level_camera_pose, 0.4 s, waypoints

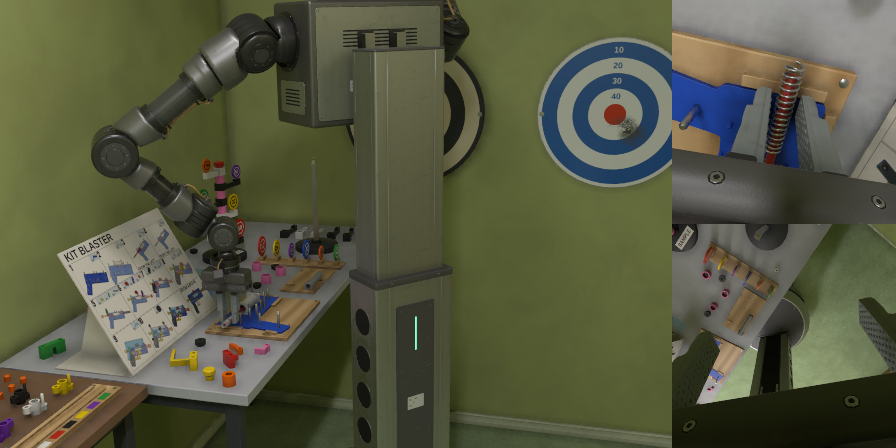R -19 74 2422, 0 100 0, 87 0 50, 110. L -274 679 1744, 0 100 0, -96 0 28, 21. Base. Camera 716, -1 25 97, 100 3 0
R495519855500600500587500550110 L432670686500600500404500528021 B500500500

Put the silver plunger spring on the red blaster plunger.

R495519856 L431659686
